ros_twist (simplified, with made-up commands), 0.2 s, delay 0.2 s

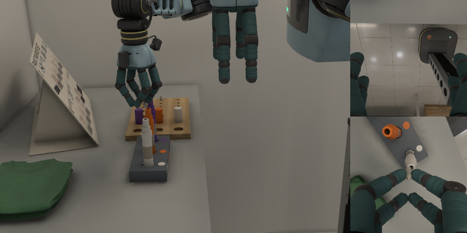R 474 26 205, -1 -1 -100, -84 54 0, 4, tips 19 -10 131, 19 10 131, -19 7 130, -19 -8 130. L 293 362 376, 0 0 -100, 0 -100 0, 112, tips 19 66 131, 19 -66 131, -19 -66 131, -19 66 131. Base. Camera 362 1048 560, 3 -93 -37, -100 -2 -4

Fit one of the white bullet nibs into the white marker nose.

right_twist: {linear: {x: 0.001, y: -0.002, z: -0.003}, angular: {x: 0.00, y: 0.00, z: 0.00}}
right_gripper: {position: 0.000}
right_thumb: {thumb_x: 0.000, thumb_y: 0.008, thumb_z: -0.001}
right_index: {index_x: 0.000, index_y: -0.016, index_z: -0.006}
right_middle: {middle_x: 0.000, middle_y: -0.014, middle_z: -0.004}
right_ring: {ring_x: 0.000, ring_y: 0.010, ring_z: -0.003}
left_twist: {linear: {x: 0.000, y: -0.002, z: 0.001}, angular: {x: 0.00, y: 0.00, z: 0.00}}
left_gripper: {position: 0.112}
left_thumb: {thumb_x: 0.000, thumb_y: 0.000, thumb_z: 0.000}
left_index: {index_x: 0.000, index_y: 0.000, index_z: 0.000}
left_middle: {middle_x: 0.000, middle_y: 0.000, middle_z: 0.000}
left_ring: {ring_x: 0.000, ring_y: 0.000, ring_z: 0.000}
cmd_vel: {linear: {x: 0.000, y: 0.000}, angular: {z: 0.00}}
